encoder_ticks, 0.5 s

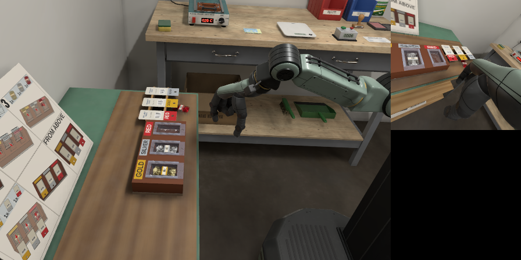R joints -8 -1 113 -25 -86 54, 548 -3 92, 6 11 -99, 68 -73 -4, 47, tips 20 9 148, 19 99 147, 8 52 90, -13 48 80. Torso joints 743. Base. Camera 635 721 613, 0 -80 -61, -100 -4 5
1958,2033,3335,1768,1072,2658,47,20,9,148,19,99,147,8,52,90,-13,48,80,743,0,0,2048

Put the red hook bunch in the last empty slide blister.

2065,2192,3084,1664,1073,2963,36,20,19,137,20,94,140,8,52,90,-13,49,80,743,0,0,2048
